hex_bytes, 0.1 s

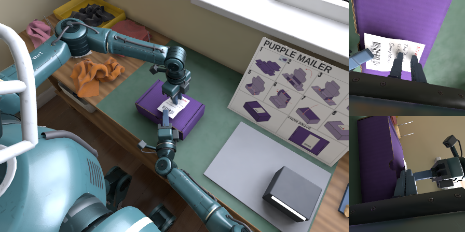R -58 670 419, -3 0 100, -1 -100 0, 0. L -14 670 485, 0 100 0, 60 0 80, 19. Base. Camera 1480, -3 85 52, 100 4 0

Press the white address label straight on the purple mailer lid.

8018187F3800800800E0F800800800800800800D61800800800
